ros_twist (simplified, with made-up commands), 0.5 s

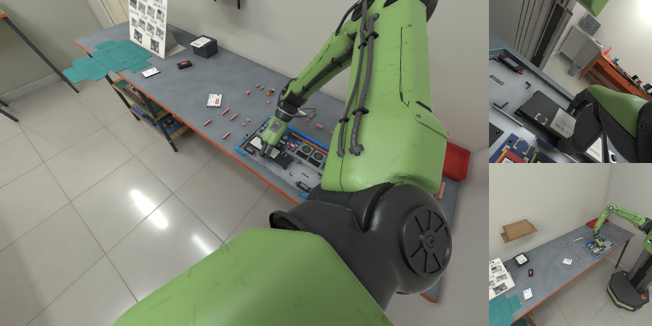R 386 -333 22, 4 3 -100, -32 95 1, 52, tips 15 13 125, 24 80 126, 6 80 126, -10 43 56. Base. Camera 108 -36 576, 44 -27 -86, -53 -85 0

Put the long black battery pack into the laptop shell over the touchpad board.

twist: {linear: {x: -0.001, y: 0.000, z: 0.008}, angular: {x: 0.00, y: 0.00, z: 0.00}}
gripper: {position: 0.063}
thumb: {thumb_x: 0.000, thumb_y: -0.016, thumb_z: 0.000}
index: {index_x: 0.000, index_y: 0.004, index_z: 0.000}
middle: {middle_x: 0.000, middle_y: 0.004, middle_z: 0.000}
ring: {ring_x: 0.000, ring_y: 0.000, ring_z: 0.000}
cmd_vel: {linear: {x: 0.000, y: 0.000}, angular: {z: 0.000}}
